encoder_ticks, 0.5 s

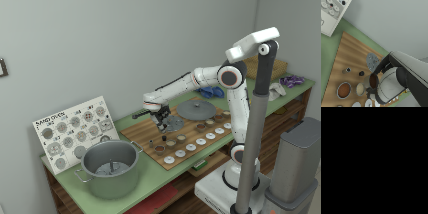R joints -25 9 117 -70 68 61, 554 65 167, -15 -29 -94, 86 -51 2, 27, tips 22 33 176, 22 100 178, 9 63 89, -15 60 80, -31 60 72. Torso joints 470. Base. Camera -505 925 1110, 67 -54 -51, -64 -77 -2
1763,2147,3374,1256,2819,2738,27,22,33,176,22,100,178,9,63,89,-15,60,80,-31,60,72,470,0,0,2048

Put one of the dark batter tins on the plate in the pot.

1605,2187,3260,1269,3001,2709,12,23,41,174,23,91,176,9,63,89,-14,60,80,-31,60,72,470,0,0,2048
